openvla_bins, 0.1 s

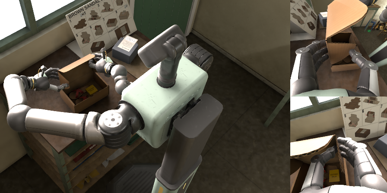R -270 -189 1734, -63 -33 70, 77 -41 50, 0, tips 0 -8 144, 23 5 146, 0 8 146, -23 11 147. L -415 -82 1663, 73 -12 67, 53 72 -45, 56, tips 0 38 146, 23 -36 146, 0 -35 146, -23 -36 147. Base. Camera 2348, 8 -58 -81

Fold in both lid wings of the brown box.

126 128 128 129 125 122 0 128 128 128 128 128 128 128 128 128 128 128 128 128 129 127 128 126 125 111 128 128 128 128 128 128 128 128 128 128 128 128 128 128 128
